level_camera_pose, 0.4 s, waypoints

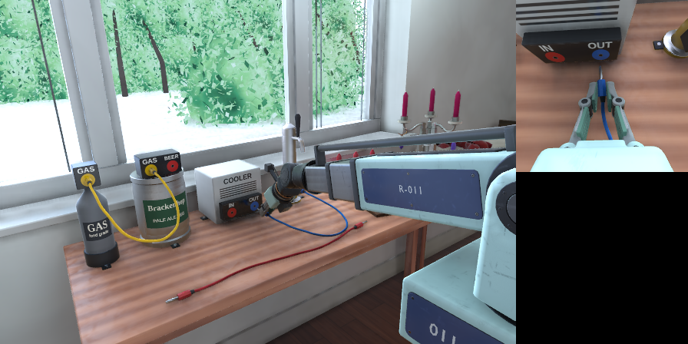R 3 441 1035, -38 69 62, 85 0 52, 14. Base. Camera 1269, -2 29 96, 100 5 0
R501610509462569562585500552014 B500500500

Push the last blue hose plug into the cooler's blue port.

R497609515463568563586500551000
